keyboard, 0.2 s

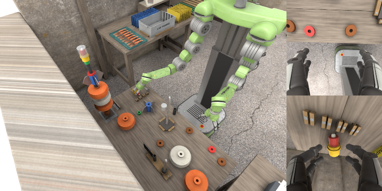R -119 1159 1026, -38 89 26, -57 0 -82, 61, tips 19 -38 146, 18 38 147, -18 39 146, -18 -39 147. L 417 1076 606, 0 100 0, -62 0 78, 126, tips 18 74 147, 18 -74 147, -18 -74 147, -18 74 147. Base. Camera 1235, -4 77 64, 100 6 0

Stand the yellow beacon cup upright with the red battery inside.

R> a1 f2 w1
